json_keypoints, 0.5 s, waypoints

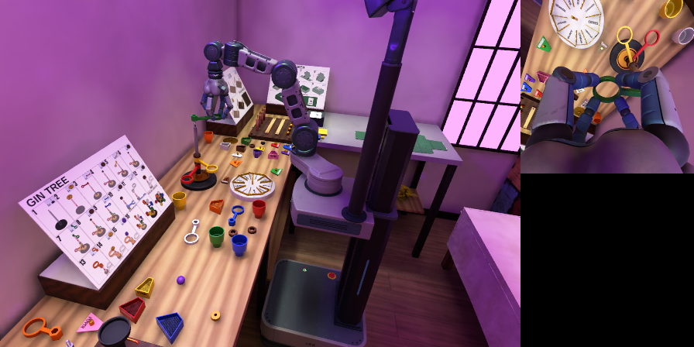R 556 -96 330, 0 0 -100, 99 -12 0, 44, tips 0 -31 156, 31 0 156, 0 32 157, -32 0 156. Base. Camera 90 1104 802, 18 -84 -51, -97 -24 4
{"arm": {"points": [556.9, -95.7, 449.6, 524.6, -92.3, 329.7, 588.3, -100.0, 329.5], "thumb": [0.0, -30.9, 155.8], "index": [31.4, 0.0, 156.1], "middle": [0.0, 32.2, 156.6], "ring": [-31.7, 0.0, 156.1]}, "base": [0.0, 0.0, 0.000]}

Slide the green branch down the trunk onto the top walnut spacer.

{"arm": {"points": [556.4, -95.0, 346.3, 531.9, -91.1, 226.3, 580.7, -99.2, 226.3], "thumb": [0.0, -10.0, 146.4], "index": [-2.6, 1.0, 138.1], "middle": [0.0, -2.2, 138.3], "ring": [2.3, 1.0, 138.1]}, "base": [0.1, 0.0, 0.000]}
